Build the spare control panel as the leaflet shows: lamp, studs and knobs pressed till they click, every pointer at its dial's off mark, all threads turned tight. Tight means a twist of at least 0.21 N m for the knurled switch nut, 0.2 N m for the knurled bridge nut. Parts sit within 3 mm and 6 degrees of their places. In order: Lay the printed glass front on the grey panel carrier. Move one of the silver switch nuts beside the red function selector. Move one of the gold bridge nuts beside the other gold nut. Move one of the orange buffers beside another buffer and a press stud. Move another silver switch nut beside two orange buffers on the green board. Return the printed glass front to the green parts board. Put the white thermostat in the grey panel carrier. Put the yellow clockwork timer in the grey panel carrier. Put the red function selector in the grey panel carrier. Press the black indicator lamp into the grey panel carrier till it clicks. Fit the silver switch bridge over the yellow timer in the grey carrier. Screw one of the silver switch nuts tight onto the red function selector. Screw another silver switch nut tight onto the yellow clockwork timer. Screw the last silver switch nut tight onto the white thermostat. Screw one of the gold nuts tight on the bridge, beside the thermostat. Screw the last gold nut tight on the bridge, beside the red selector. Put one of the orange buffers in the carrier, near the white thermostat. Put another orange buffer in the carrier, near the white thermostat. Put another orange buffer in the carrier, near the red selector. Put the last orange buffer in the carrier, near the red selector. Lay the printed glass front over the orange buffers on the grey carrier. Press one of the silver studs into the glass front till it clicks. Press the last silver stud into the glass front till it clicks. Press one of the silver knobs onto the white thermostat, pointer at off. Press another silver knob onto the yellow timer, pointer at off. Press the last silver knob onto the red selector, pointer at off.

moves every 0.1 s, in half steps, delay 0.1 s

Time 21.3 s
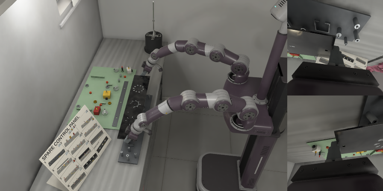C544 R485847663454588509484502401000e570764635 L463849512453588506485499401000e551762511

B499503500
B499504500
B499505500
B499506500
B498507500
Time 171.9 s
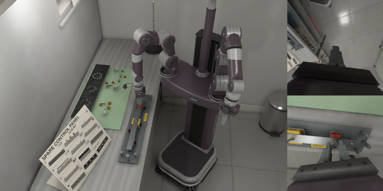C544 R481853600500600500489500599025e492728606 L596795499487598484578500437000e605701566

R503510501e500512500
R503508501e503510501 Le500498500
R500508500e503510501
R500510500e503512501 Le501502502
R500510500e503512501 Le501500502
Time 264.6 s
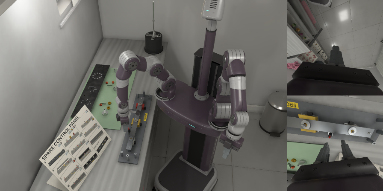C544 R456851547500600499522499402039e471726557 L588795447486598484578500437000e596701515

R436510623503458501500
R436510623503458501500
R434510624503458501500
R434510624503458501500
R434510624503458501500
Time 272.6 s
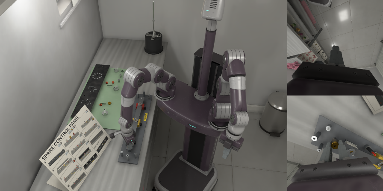C544 R466857510500600500455500589024e481734527 L588795447487598484578500437000e596701515

R501498502501546502500
R501498502501592502500
R501498502501614502500
R503498501501616502500
R503498501501616502500
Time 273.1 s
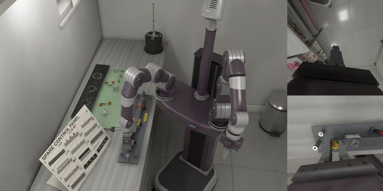C544 R466857510499600500527500596024e481734527 L588795447487598484578500437000e596701515

R503498501500616500500
R502498499500618500500
R502498499500618500500
R502498499500616500500
R502498499500616500500
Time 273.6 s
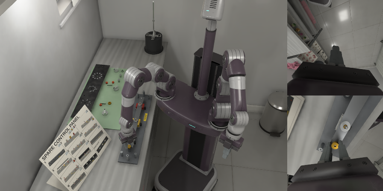C544 R466858510500600501597500524024e482734527 L588795447487598484578500437000e596701515

R500498500499618503500
R500498500499618503500
R500498500499616503500
R500498500500616500500
R500498500501618502500
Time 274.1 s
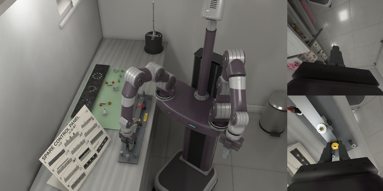C544 R467858510500600500569500427024e482735527 L588795447487598484578500437000e596701515

R500498500499618503500
R500498500499616503500
R498498501499616503500
R498498501498618501500
R498498501500618500500
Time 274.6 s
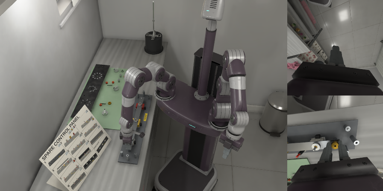C544 R467858510500600500470500405024e482735528 L588795447487598484578500437000e596701515

R498498501501616502500e496498495 Le500500500
R498498501499616503500
R499498503499616503500
R499498503501618502500
R499498503501618502500
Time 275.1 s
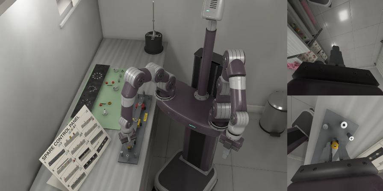C544 R467858510500600500402500479024e481735527 L588795447487598484578500437000e596701515

R499498503501610502500
R501498502501570502500
hold
R501498502499504503500
hold
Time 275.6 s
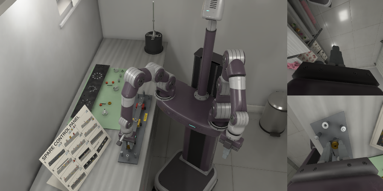C544 R467858510500600500405500531024e482735527 L588795447487598484578500437000e596701515

hold
hold
hold
R500498504
hold
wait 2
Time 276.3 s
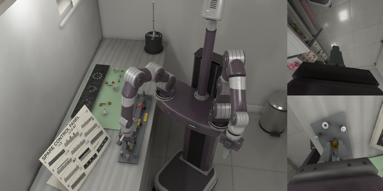C544 R466858510500600500405500530024e481735527 L588795447487598484578500437000e596701515

R500498504500502500510
R498498505500494500508
R497498503500454500500
R500500500500410500500
R503500501500388500500
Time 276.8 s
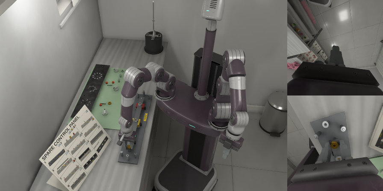C544 R466858510500600500400500510032e481735528 L588795447487598484578500437000e596701515

R503498501499384498500
R501498502499384498500
R501498502500384500500
R501498502500382500500
R501498502499382498500
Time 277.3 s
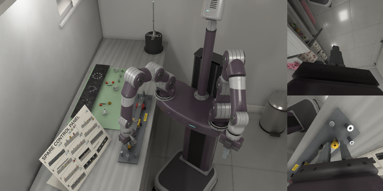C544 R466858510500600500442500418032e481735528 L588795447487598484578500437000e596701515

R501498502499384498500
R501498502500384500500
R501498502500384500500
R501500502499384498500
R501500502499384498500
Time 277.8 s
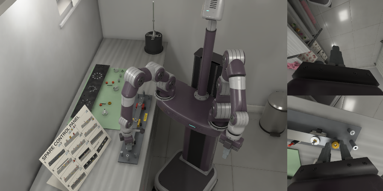C544 R466858510500600500543500410032e481735528 L588795447487598484578500437000e596701515

R501498502500382500500
R501498502500382500500
R501498502499384498500
R501498502499384498500
R500498500498384501500
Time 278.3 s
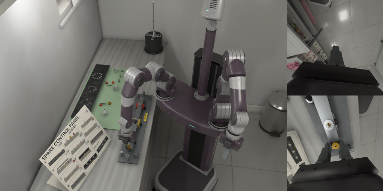C544 R466858510501600500600499492032e481735528 L588795447487598484578500437000e596701515

R501498502498382501500
R501498502500382500500
R501498502500384500500
R501500502500384500500
R501500502499384498500
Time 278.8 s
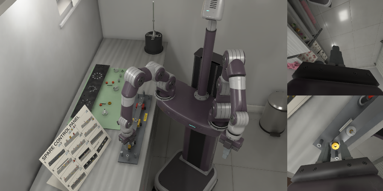C544 R466858510500600500555500583032e482735528 L588795447487598484578500437000e596701515

R501498502499382498500e496498495 Le498500501
R501498502498384501500
R501498502498392501486
R503498501500430500500
R501498504500472500500
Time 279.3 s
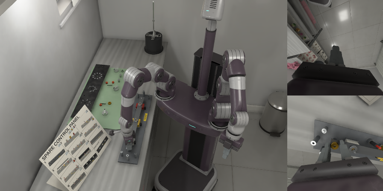C544 R466858510500600500460500592023e481735527 L588795447487598484578500437000e596701515

hold
R501498504500508500494
R501498504502548499500
R501498504500590500500
R501498504500614500500
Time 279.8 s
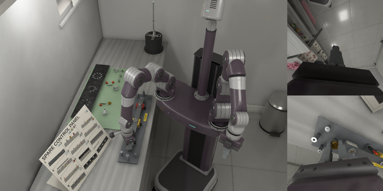C544 R466858510500600500475500597022e481735528 L588795447487598484578500437000e596701515

R501498504500618500500
R501498502502616499500
R501498502502616499500
R501498502501616502500
R501498502501618502500
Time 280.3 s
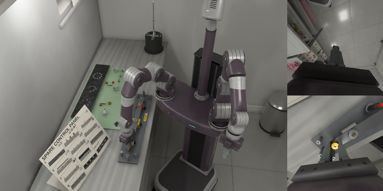C544 R466858510500600500572500569022e481735528 L588795447487598484578500437000e596701515

R501498502500618500500
R500498500500618500500
R500498500500616500500
R498498501500616500500
R498498501500616500500
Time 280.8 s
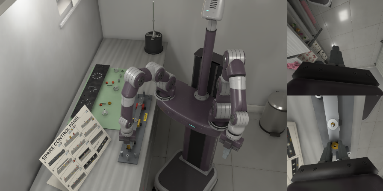C544 R466858510500600500596500471022e481735528 L588795447487598484578500437000e596701515

R498498501501618502500
R498498501501618502500
R498500501501616502500
R496500501501616502500
R496498501501618502500
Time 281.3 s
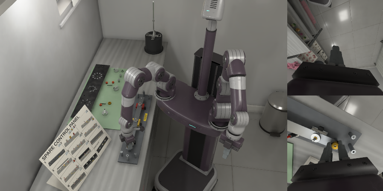C544 R467858510501600500522500403022e481735528 L588795447487598484578500437000e596701515

R497498503501618502500
R497498503501616502500e496498495 Le500500500
R497498503501616502500
R497498503501618502500
R497498503501618502500
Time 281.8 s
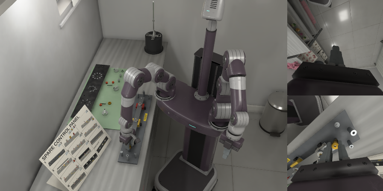C544 R467858510501600500426500433022e481735527 L588795446487598484578500437000e596701515

R498498505501618502500
R498498505503616501500
R498498505503608501500
R500498504503570501500
R500498504501528502500
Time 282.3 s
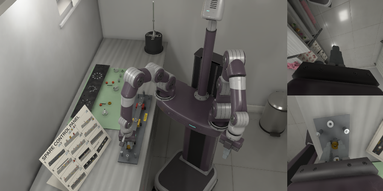C544 R466858510501600500403501526022e481735527 L588795446487598484578500437000e596701515

hold
hold
R501498502500500500500
hold
hold
hold
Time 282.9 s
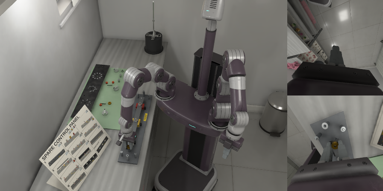C544 R466858510500600500405501532022e481735527 L588795447487598484578500437000e596701515

R501498502500500500510
hold
hold
hold
R501498502500496500500
R500500504500460500500
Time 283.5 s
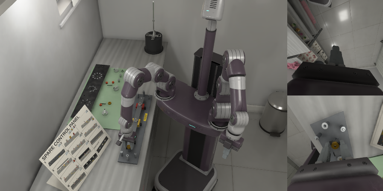C544 R466858510500600500405501532032e481735527 L588795447487598484578500437000e596701515

R500500504500416500500
R501498502500390500500
R501498502500384500500
R501498502500384500500
R501498502499384498500
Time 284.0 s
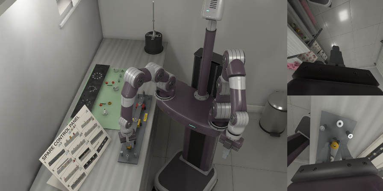C544 R466858510500600500412500453032e481735527 L588795447487598484578500437000e596701515

R501498502499384498500
R501500502499382498500
R501500502497382499500
R501498502499384498500
R501498502500384500500
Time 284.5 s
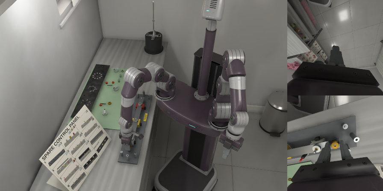C544 R466858510500600500498500400032e481735528 L588795447487598484578500437000e596701515

R501498502500382500500
R501498502500382500500
R501498502499384498500
R503498501499384498500
R501498502500384500500
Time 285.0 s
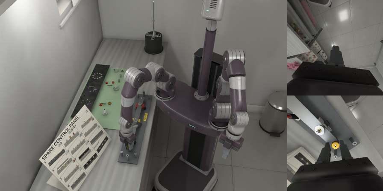C544 R466858510500600500586500449032e481735528 L588795447487598484578500437000e596701515

R501498502498382501500
R501500502499382498500
R501500502499384498500
R501498502500384500500
R501498502498384501500
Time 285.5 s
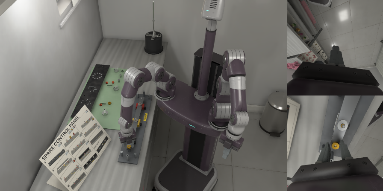C544 R466858510501600500587499550032e481735528 L588795447487598484578500437000e596701515

R501498502498382501500
R501498502500384500500
R501498502500384500500
R501498502499384498500
R501498502499386498485
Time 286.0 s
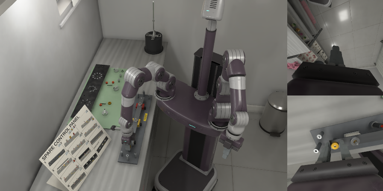C544 R466858510500600500500500600032e481735528 L588795447487598484578500437000e596701515

R500498500500420500500
R503500503500466500500
hold
R501500504500504500494
R501500504500538500500
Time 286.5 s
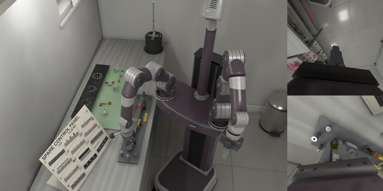C544 R466858510500600500455500589022e482735528 L588795447487598484578500437000e596701515

R501500504500582500500
R501500504500610500500
R501500504501618502500
R503500503501618502500
R503500501500616500500e495498493 Le498500501
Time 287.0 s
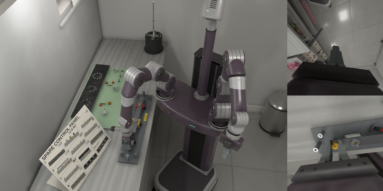C544 R466858510500600500534500594022e482735528 L588795447487598484578500437000e596701515

R503500501500616500500
R503500501500616500500
R500500500500616500500
R500500500500616500500
R500500500500618500500
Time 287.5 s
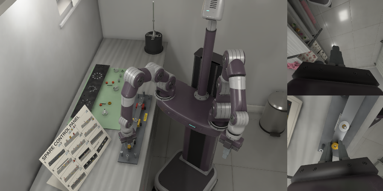C544 R466858510500600500598500518022e481735527 L588795447487598484578500437000e596701515

R500500500500618500500
R499500498500616500500
R497500499501616502500
R497500499501618502500
R497500499501618502500
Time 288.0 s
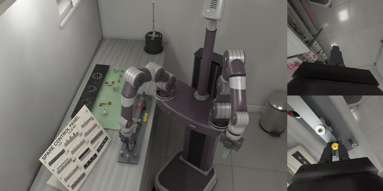C544 R467858510500600500564500423022e481735527 L588795447487598484578500437000e596701515

R496500501500616500500
R496500501501616502500
R496500501501618502500
R496500501501618502500
R497500503501616502500
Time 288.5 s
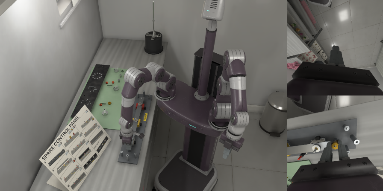C544 R467858510501600500463501407022e481735527 L588795447487598484578500437000e596701515

R497500503501616502500
R497500503501618502500
R498500505501618502500
R498500505501616502500
R498500505503614501500
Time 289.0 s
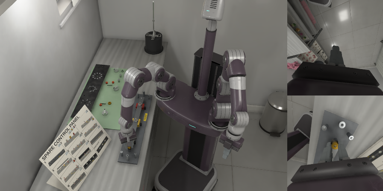C544 R466858510501600499401501486022e481735528 L588795447487598484578500437000e596701515

R498500505503580501500
R500500506501534502500
R500500506501506502500
hold
hold
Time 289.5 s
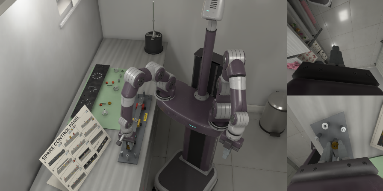C544 R466858510500600499405500532022e481735528 L588795446487598484578500437000e596701515

R501498502500500500500
hold
hold
hold
R499498503500500500510
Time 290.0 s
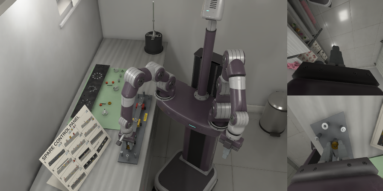C544 R466858510500600499405500532022e481735528 L588795447487598484578500437000e596701515

hold
hold
R501498502
R501498502500498500500
R501500504500468500500
R501500504500424500500
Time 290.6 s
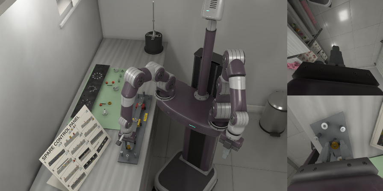C544 R466858510500600500405500530032e481735528 L588795447487598484578500437000e596701515

R501498504500394500500
R501498502500384500500
R501498502500384500500
R501500502499384498500
R501500502499384498500
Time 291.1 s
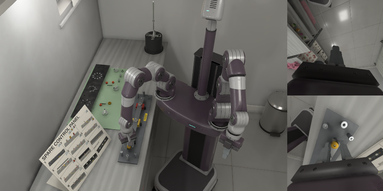C544 R466858510500600500421500439032e481735528 L588795447487598484578500437000e596701515

R501498502500382500500
R501498502500382500500
R503498501499384498500
R501498502499384498500
R501498502500384500500
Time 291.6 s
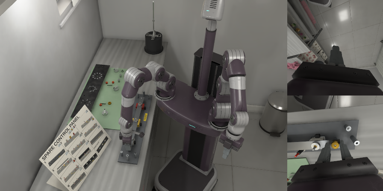C544 R466858510500600500514500401032e482735528 L588795447487598484578500437000e596701515

R501498502500384500500
R501498502499382498500
R501498502499382498500
R501500502500384500500
R500500500498384501500
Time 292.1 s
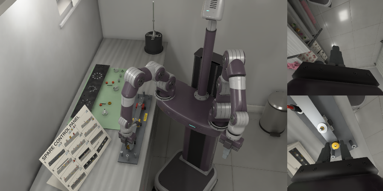C544 R466858510500600500593500464032e482735528 L588795447487598484578500437000e596701515

R500498500497384499500
R501498502500384500500
R501498502500382500500
R501498502500382500500
R501498502500384500500
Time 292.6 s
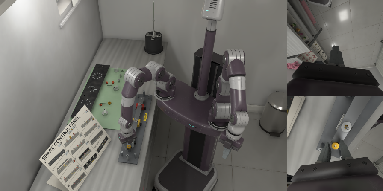C544 R466858510500600500577500564032e482735528 L588795447487598484578500437000e596701515

R501498502500384500500
R501498502499384498500
R501500502499382498500
R501500502497384499485
R501498502498412501500
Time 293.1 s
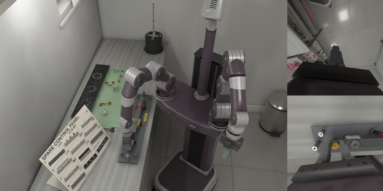C544 R466858510500600500482500598032e482736528 L588795447487598484578500437000e596701515

R501498502500458500500
hold
hold
R501498504500530500494
R501498504500576500500
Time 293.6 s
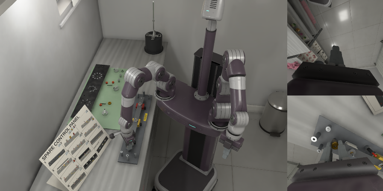C544 R466858510500600500456500590022e482736528 L588795447487598484578500437000e596701515

R501498504501608502500
R501498504501616502500
R503498503500616500500
R503498501500616500500
R503498501500618500500
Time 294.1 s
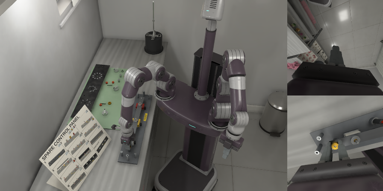C544 R466858510500600500549500587022e482735528 L588795447487598484578500437000e596701515

R503498501500618500500
R500498500500616500500
R500498500502616499500
R500498500502618499500
R500498500501618502500
